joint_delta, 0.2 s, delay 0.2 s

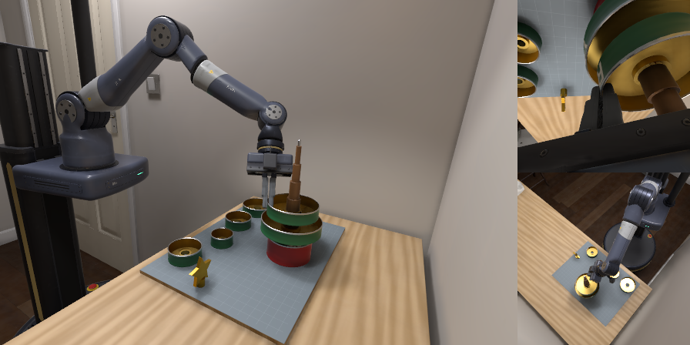R joints -1 61 57 -34 60 96, 674 -101 924, 11 -49 -87, 98 20 2, 3. Torso joints 542. Camera 780 -694 1177, -21 94 -28, 97 24 6

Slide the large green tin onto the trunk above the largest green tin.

R499500500500501500515
